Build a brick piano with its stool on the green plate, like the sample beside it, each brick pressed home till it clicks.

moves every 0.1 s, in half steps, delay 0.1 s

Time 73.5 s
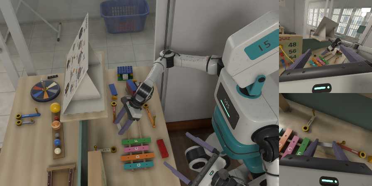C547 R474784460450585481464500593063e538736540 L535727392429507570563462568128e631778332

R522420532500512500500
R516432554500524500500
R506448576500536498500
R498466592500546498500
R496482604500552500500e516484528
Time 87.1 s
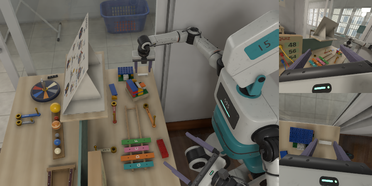C547 R505784568498597522600500508070e576729580 L535727392429507570563462568128e631778332

R498484502504476504500
R498486502504464506500
R498490502506454508500
R496494500508446508500
R496496500508442510500
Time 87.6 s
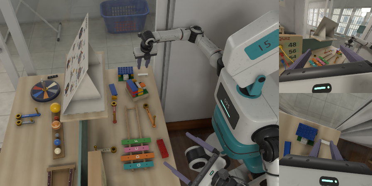C547 R505778569486596524592504539038e583727582 L535727392429507570563462568128e631778332

R496498500508442510500
R496498500508442508500
R496498498506442508500
R498498496506442510500
R498498498508442510500
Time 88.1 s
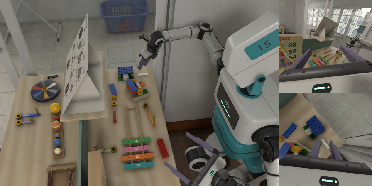C547 R503777568465592517557506582038e597724586 L535727392429507570563462568128e631778332

R498498496508442510500e548494506
R498496496506444508500
R500496496506446508500
R500498496506450508500
R500500496506462506500
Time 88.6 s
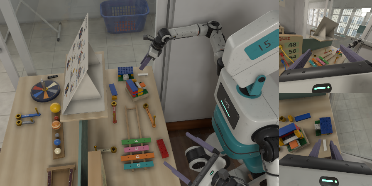C547 R503777567452588501507502600038e608723586 L535727392429507570563462568128e631778332

R500500498504476504500
hold
hold
R500500500500500500500
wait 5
R500524500
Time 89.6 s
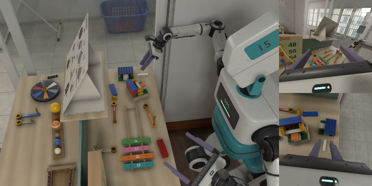C547 R503777567450587496492500600038e610722586 L535727392429507570563462568128e632778332

R500548500e504506502
R502564500
R500564498
R500548498
R500526500
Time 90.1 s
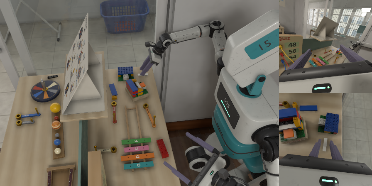C547 R503790567450587496492500600038e609723586 L535727392429507570563462568128e632778333

hold
hold
hold
R500504500500500500462
hold
hold
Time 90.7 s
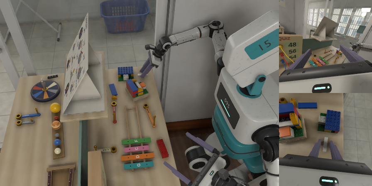C547 R503792567450586496492500600038e610723586 L536727392429507570563462568128e632778333

hold
hold
hold
hold
hold
R500488502
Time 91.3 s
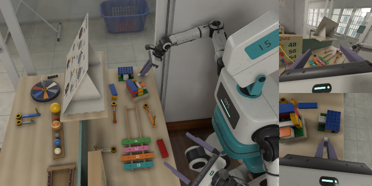C547 R503792566450586496492500600015e609723586 L536727392429507570563462568128e632778333

R500468502
R496438500
R490418498
R472416496
R454426494
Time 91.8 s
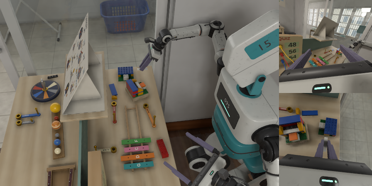C547 R500775566450586496492500600015e607723586 L536726392429507570563462568128e632778333

R432450492
R418478490
R418512488
R430540490
R450554494
